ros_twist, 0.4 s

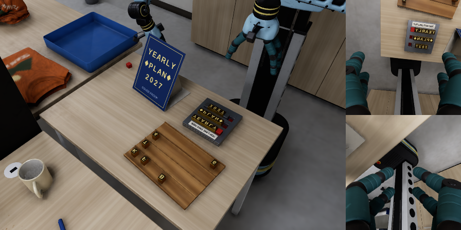R 270 -431 75, -29 32 -90, -73 -68 0, 28, tips 18 -22 131, 19 22 131, -19 22 131, -19 -22 131. L 510 38 361, 0 0 -100, 0 -100 0, 112, tips 19 66 131, 19 -66 131, -19 -66 131, -19 66 131. Base. Camera 1166 187 836, -56 -36 -75, -53 85 0

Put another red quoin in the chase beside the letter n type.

right_twist: {linear: {x: 0.098, y: -0.068, z: -0.028}, angular: {x: 0.00, y: 0.01, z: -0.35}}
right_gripper: {position: 0.028}
right_thumb: {thumb_x: 0.000, thumb_y: 0.000, thumb_z: 0.000}
right_index: {index_x: 0.000, index_y: 0.000, index_z: 0.000}
right_middle: {middle_x: 0.000, middle_y: 0.000, middle_z: 0.000}
right_ring: {ring_x: 0.000, ring_y: 0.000, ring_z: 0.000}
left_twist: {linear: {x: 0.001, y: 0.000, z: 0.000}, angular: {x: 0.00, y: 0.00, z: 0.00}}
left_gripper: {position: 0.112}
left_thumb: {thumb_x: 0.000, thumb_y: 0.000, thumb_z: 0.000}
left_index: {index_x: 0.000, index_y: 0.000, index_z: 0.000}
left_middle: {middle_x: 0.000, middle_y: 0.000, middle_z: 0.000}
left_ring: {ring_x: 0.000, ring_y: 0.000, ring_z: 0.000}
cmd_vel: {linear: {x: 0.000, y: 0.000}, angular: {z: 0.000}}
